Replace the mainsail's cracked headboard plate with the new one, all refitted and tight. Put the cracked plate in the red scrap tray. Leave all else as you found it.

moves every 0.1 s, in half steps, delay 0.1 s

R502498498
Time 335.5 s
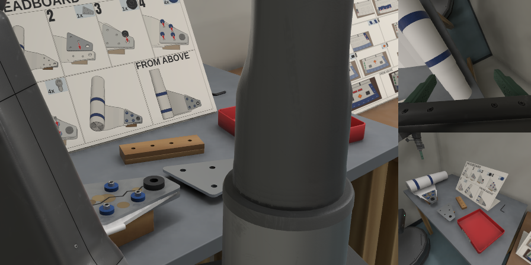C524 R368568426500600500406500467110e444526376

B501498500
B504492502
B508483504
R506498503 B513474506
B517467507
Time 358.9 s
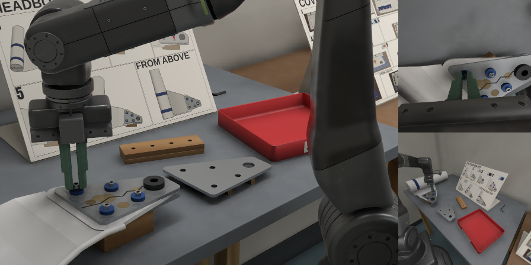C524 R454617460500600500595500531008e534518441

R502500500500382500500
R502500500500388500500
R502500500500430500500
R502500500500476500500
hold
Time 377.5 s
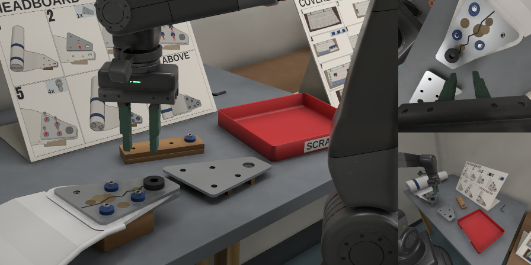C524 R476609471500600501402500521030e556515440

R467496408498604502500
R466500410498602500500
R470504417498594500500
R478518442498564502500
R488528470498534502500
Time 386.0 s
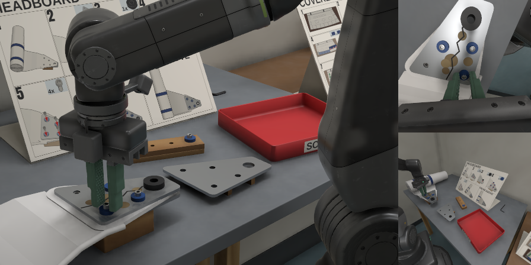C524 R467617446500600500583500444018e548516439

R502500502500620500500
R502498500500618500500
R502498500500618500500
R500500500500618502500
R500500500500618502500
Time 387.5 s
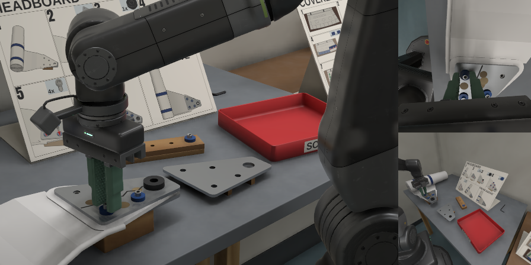C524 R467617446500600500430500572018e548516439

R500498500500544502500
R502498500500512500500
hold
hold
R502500502500498500482
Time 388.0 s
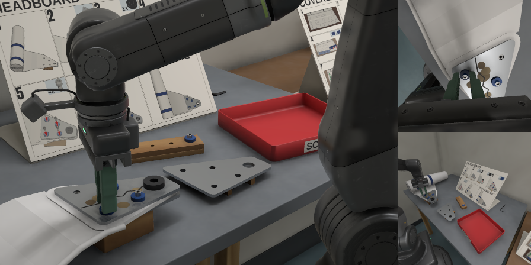C524 R467617446500600500466500594018e549516439

hold
hold
R500500500
hold
hold
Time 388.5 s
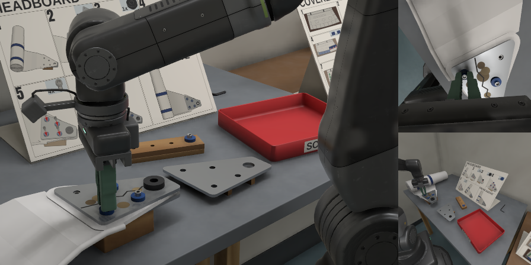C524 R467617446500600500465500594009e549516439

R500500500500474500500
R500500500500426500500
R500500500500394500500
R500500498500382500500
R500500498500380500500
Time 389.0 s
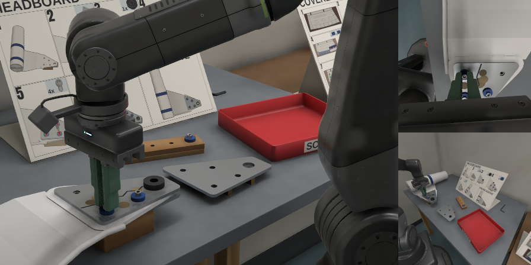C524 R467617446500600501420499560009e548516439

R502500498498380500500
R502500498498382500500
R502500498498382500500
R502500498500380500500
R502500498500380500500
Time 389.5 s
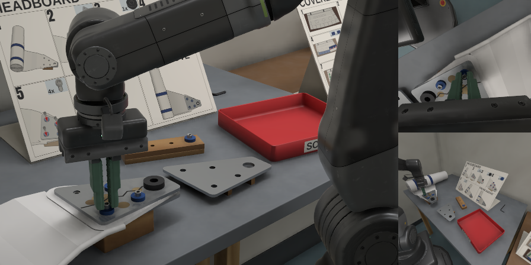C524 R467617446499600500411499454009e549516439

R504500499500380500500
R504500499500382498500
R504500499500382498500
R504500499500380498500
R504500499500380500500
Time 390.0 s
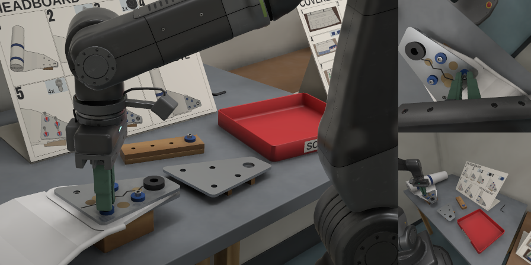C524 R466617446500600500502500400009e548516439

R504500501500380500500
R504500501500382498500
R504500501500382498500
R504500501500380500500
R504500501500380500500
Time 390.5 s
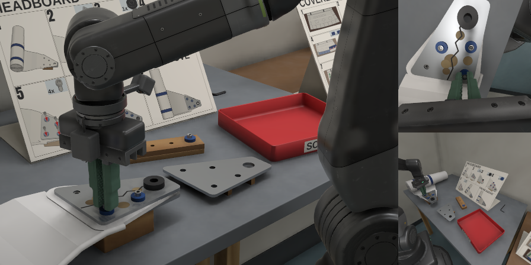C524 R467617446500600500591500458009e548516439

R504500501500382500500
R502500500500382500500
R502500502500382500500
R502500502500382500500
R502500502500382500500
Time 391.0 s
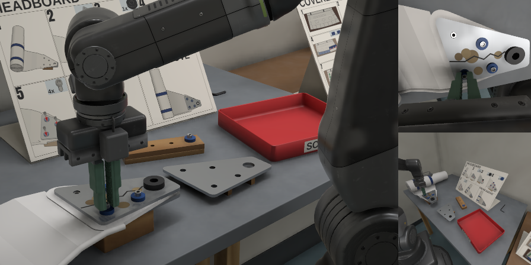C524 R467617446500600500578500563009e548516439

R502500500500380500500
R502500500500408502500
R500500500500456502500
R500500500500488500500
hold
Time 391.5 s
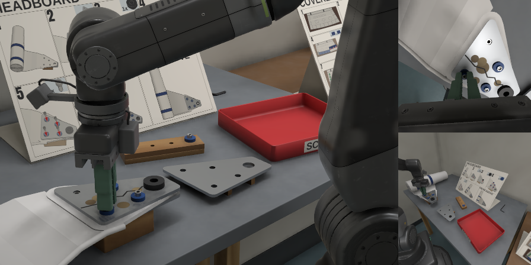C524 R467617446500600500513500599009e549516439

hold
R500500500500500500510
hold
hold
hold
R502500500500528500500
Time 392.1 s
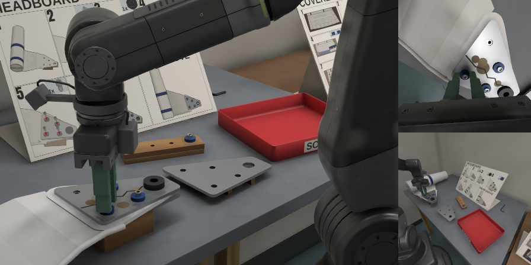C524 R467617446500600500512500599019e548516439

R502500502500574500500
R502500502500606500500
R502498500500618500500
R502498500500620500500
R502500500500618500500
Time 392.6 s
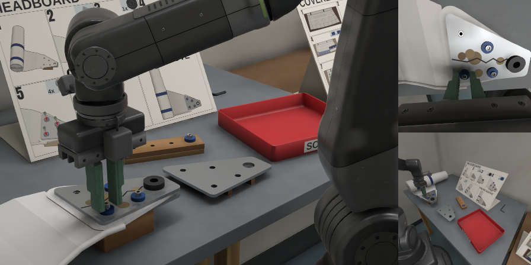C524 R467617446500600500580500559019e548516439

R500500500500618500500
R500500500500620500500
R502500502500620500500
R502500502500618500500
R502498500500618500500
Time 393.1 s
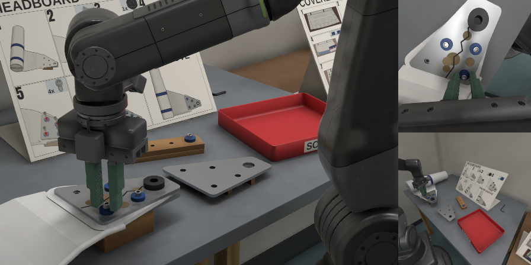C524 R467617446500600500589500454019e548516439

R500500500500618500500
R500500500500618500500
R502500500500620500500
R502498500500620500500
R502500502500618500500
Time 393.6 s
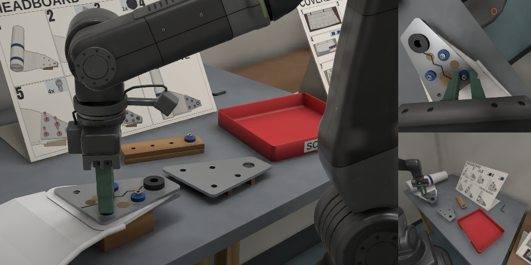C524 R467617446500600500497500400019e548516439

R500500502500618500500
R502500500500618502500
R502498500500618502500
R502498500498618500500
R500500502498620500500
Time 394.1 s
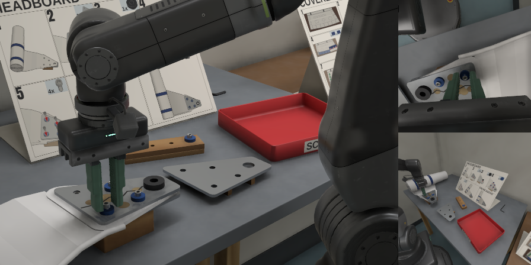C524 R467617446500600500409500458019e549516439

R500500502500620500500
R502500500500618500500
R502500500500618500500
R502500500500618500500
R500500500500618500500
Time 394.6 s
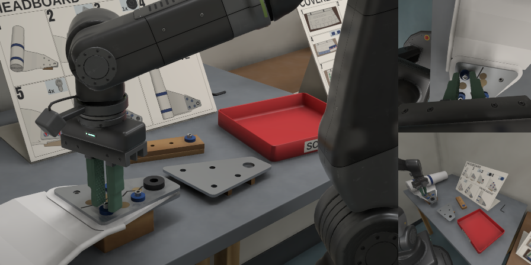C524 R467617446500600500423500563019e548516439

R500500500500592500500
R502498502500546500500
R502498502
hold
hold
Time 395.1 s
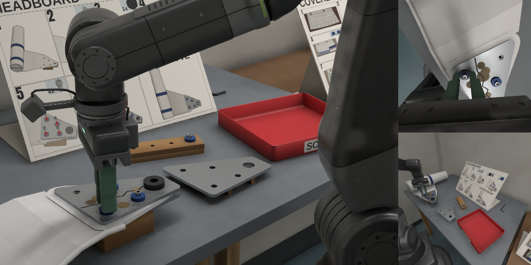C524 R467617446500600500466500594019e548516439

hold
R502500500500500502481
hold
R502500500500500500500
hold
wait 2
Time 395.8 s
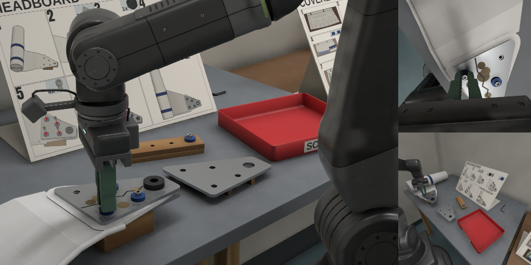C524 R467618446500600500466500594009e549516439

R500498500500492500500
R500498500500450500500
R500498500500406500500
R500498500500386500500
R500498498500382500500
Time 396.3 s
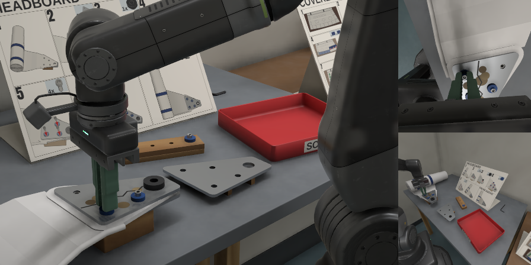C524 R467618446500600500435500576008e548516439

R500498498500380500500
R502498498500380500500
R502498498498382500500
R502498498498382500500
R502498498500380500500
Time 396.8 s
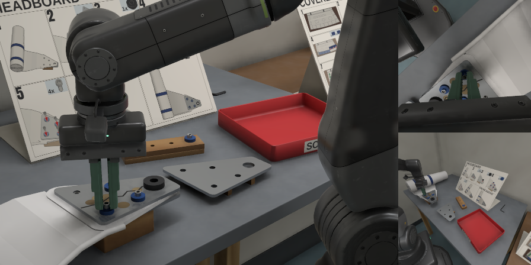C524 R467617446500600500403500475008e549516439

R502498498500380500500
R502498498500382500500
R502498498500382500500
R502498498500380498500
R504498501500380498500
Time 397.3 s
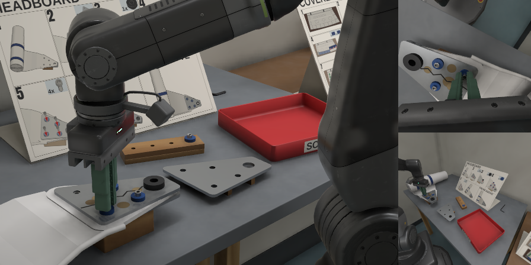C524 R466617446499600500480500402008e549516439

R504498501500382500500
R504498501500382500500
R504498501500382500500
R502498500500382500500
R502498500500380500500
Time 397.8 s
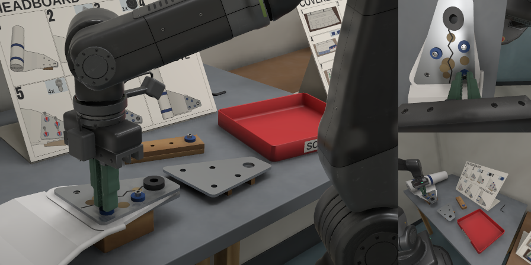C524 R467617446500600500579500439008e548516439

R502498500500380500500
R502498500502382500500
R502498500502382500500
R502498500500382500500
R502498500500382500500
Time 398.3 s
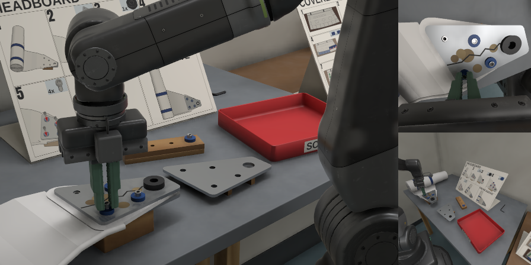C524 R467617446500600501589500545008e548516439

R502498500500382500500
R500498500500388500500
R500498500500430500500
R500498500500476500500
hold
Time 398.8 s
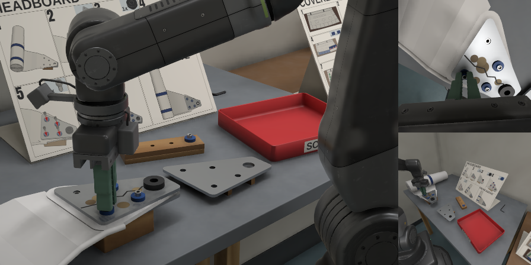C524 R467617446500600501514499599008e549516439

hold
R500498500500500500510
hold
hold
hold
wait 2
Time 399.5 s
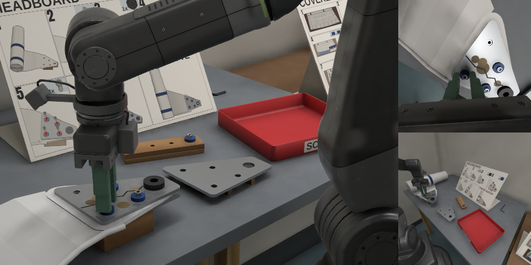C524 R467617446500600501513499599018e548516439

R502500500500528500500
R502500500500574500500
R502500502500606500500
R502500502500616500500
R502500500500618502500
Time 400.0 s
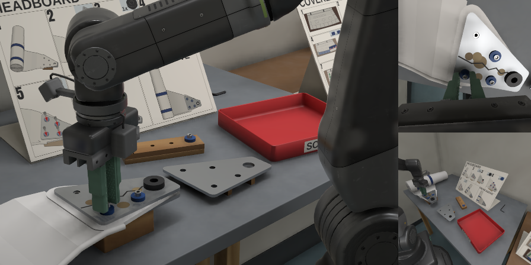C524 R467617446500600501556499583018e548516439

R502500500500620502500
R502498500498618500500
R500498502498618500500
R500500502500618500500
R502500500500618500500
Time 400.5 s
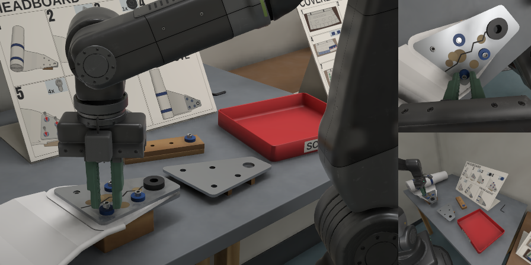C524 R467617446500600500599500486018e549516439

R502500500500618500500
R502498500500618500500
R500500500498618500500
R500500500498620500500
R502500502500620500500
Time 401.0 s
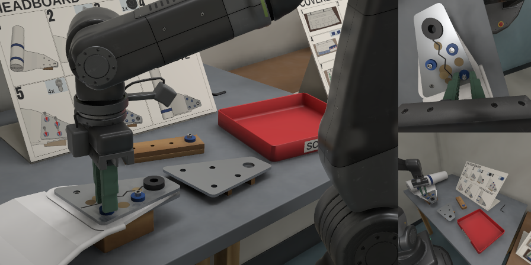C524 R467617446500600500532500405018e549516439

R502498500500618500500
R502498500500618500500
R500500500500618500500
R500500500500618500500
R502500502498618500500
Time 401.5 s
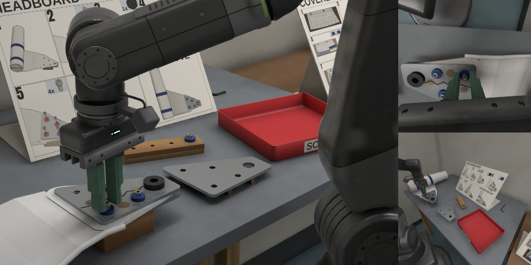C524 R467617446500600500429500430018e549516439

R502500502498618502500
R502498500500618500500
R500498500500618500500
R500500500500618500500
R502500502500618500500
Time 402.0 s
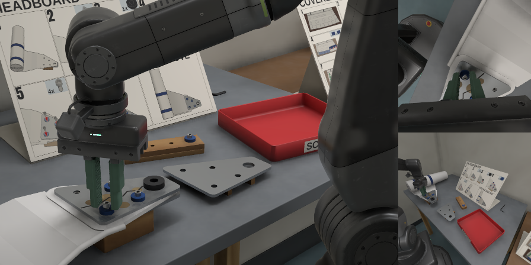C524 R467617446500600500405500533018e549516439

R502500500500618500500
R502500500500592500500
R502500500500546500500
hold
R500498502
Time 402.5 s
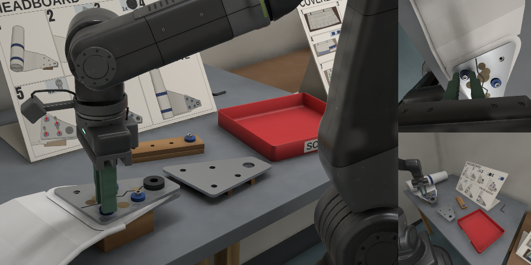C524 R467617446500600500464500593018e548516439

hold
R502500500500500500482
R502500500
hold
hold
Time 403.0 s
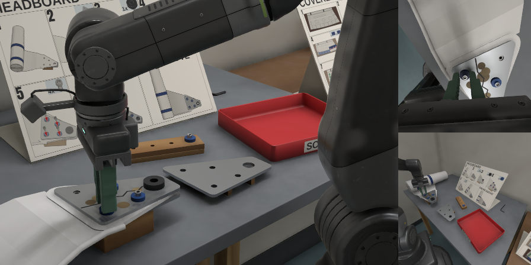C524 R467617446500600500464500593011e548516439

hold
hold
R502500500500472500500
R502498500500426500500
R502498500500394500500
R502498500500384500500
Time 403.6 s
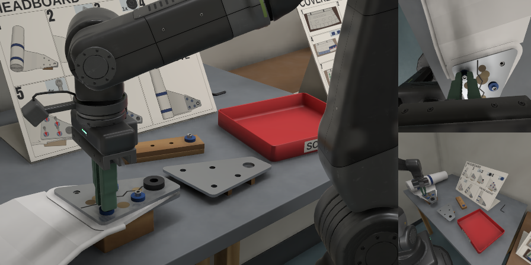C524 R467617446500600500441500581009e548516439

R502498500500382500500
R502498500500382500500
R502498500500382500500
R502498500500380500500
R502498500500380500500
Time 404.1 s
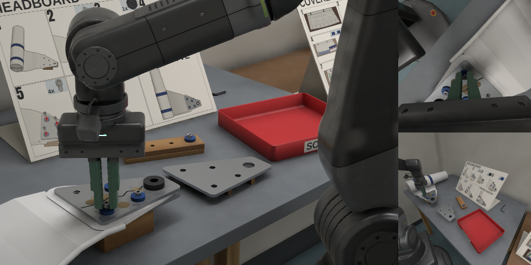C524 R467617446500600500401500484009e549516439

R502498500500382500500
R502498500500382500500
R502498500500382500500
R502498500500382500500
R502498500500382500500
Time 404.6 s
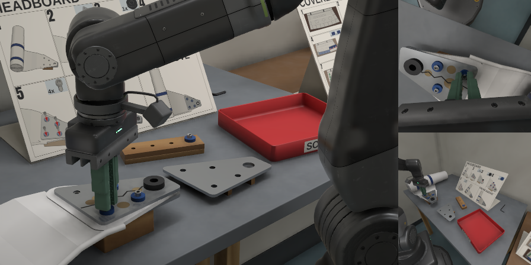C524 R467617446500600500471500404009e549516439

R502498500500382500500
R502498500500382500500
R502498500500382500500
R502498500500382500500
R502498500500382500500
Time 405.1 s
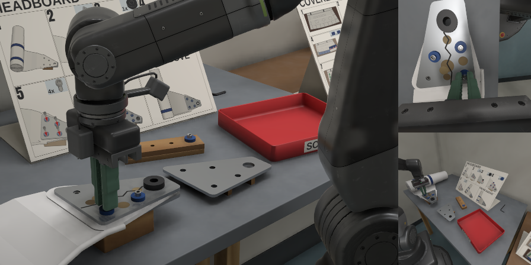C524 R467617446500600500572500431009e549516439

R502498500500382500500
R502498500502380500500
R502498500502380500500
R502498500500382500500
R502498500500382500500
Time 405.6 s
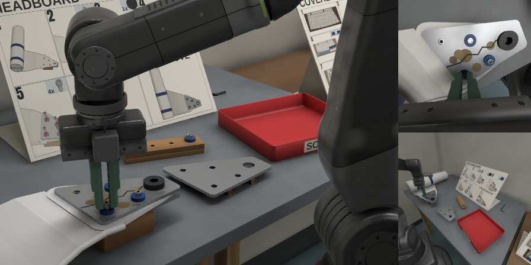C524 R467617446500600501594500535009e548516439

R502498500500382500500
R502498500500382500500
R502500500500408500500
R502500500500456500500
hold
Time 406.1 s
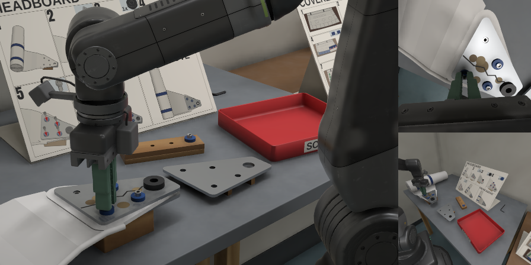C524 R467617446500600500518500598009e549516439

hold
R502500500500500500519
hold
hold
hold
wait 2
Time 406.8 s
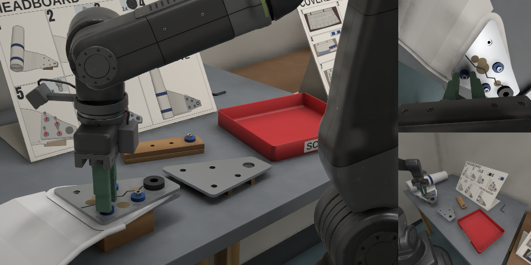C524 R467617446500600500513500599028e549516439

R500498500500508500500
R500498500500548500500
R502500502500592500500
R502500502498614500500
R502498500498618500500
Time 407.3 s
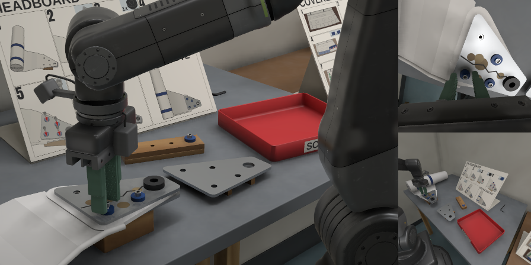C524 R467617446500600501547500589028e549516439

R500498500500618500500
R500500500500618500500
R502500500500618500500
R502500500500618500500
R502500500500618500500
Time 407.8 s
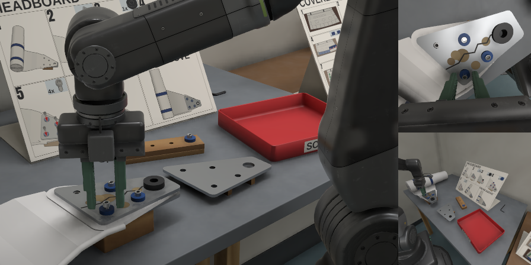C524 R467617446500600500600500498028e549516439

R502500502500618500500
R502504502500618500500
R502508500498618500500
R500510500498618500500
R500508500500610500500
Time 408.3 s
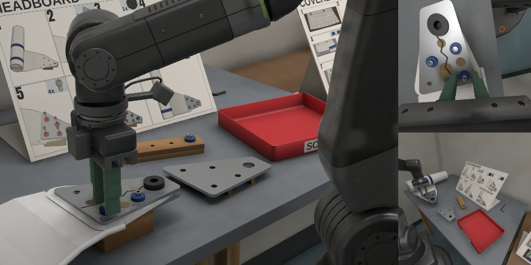C524 R467618446500600500543500409028e548516439

R502506500500568500500
R502502500500524500500
hold
hold
R500498502500500500472
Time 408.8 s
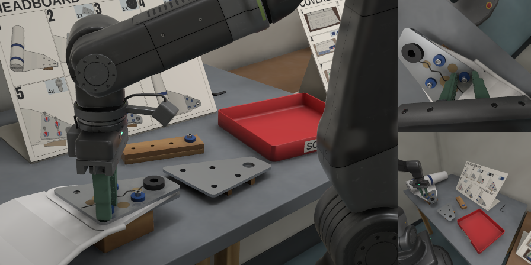C524 R467619446500600500491500400028e547516439

hold
R502500500
R502500500
hold
hold
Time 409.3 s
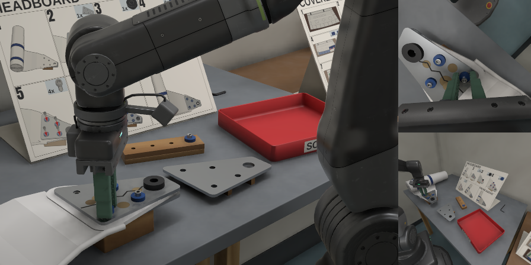C524 R467619446500600500491500400020e547516439

hold
R502494500
R502490500500492500500
R502492500500450500500
R500494500500406500500
R500494500500386502500
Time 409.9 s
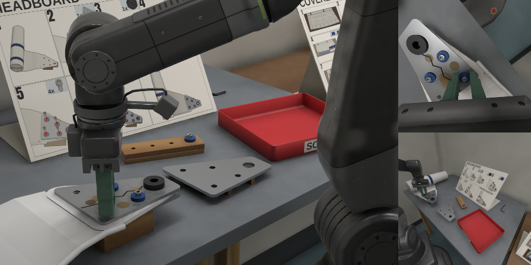C524 R467619446500600500516500401020e548516439

R500494500500382502500
R502494502500382500500
R502494500500382500500
R500494500500382500500
R500494500500382500500
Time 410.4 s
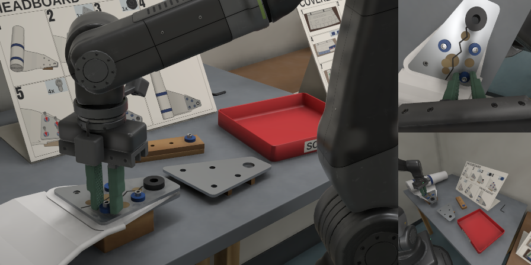C524 R467619446500600500595500470020e548516439

R500494500500384500500
R502494500500384502500
R502494500500382502500
R502494500500382500500
R502498500500382500500
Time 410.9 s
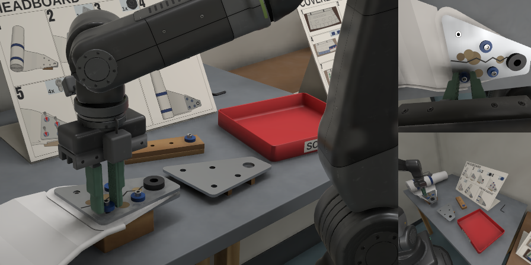C524 R467618446500600500570500572020e548516439

R502498502500390500500
R501484504500434500500
R505470511500486500500
R512472540500536500500
R520480570500570500500
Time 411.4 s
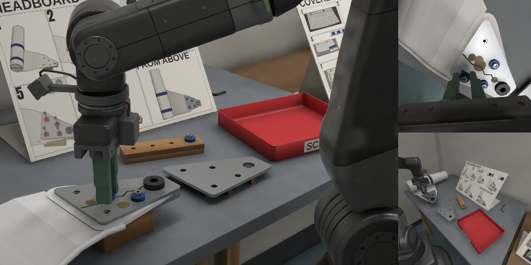C524 R467614448499600500520500598020e550516439

R527490593500590500500
R530496601500600500500
R531500606500606498500
R529502605500606498500
R529502605502606498500
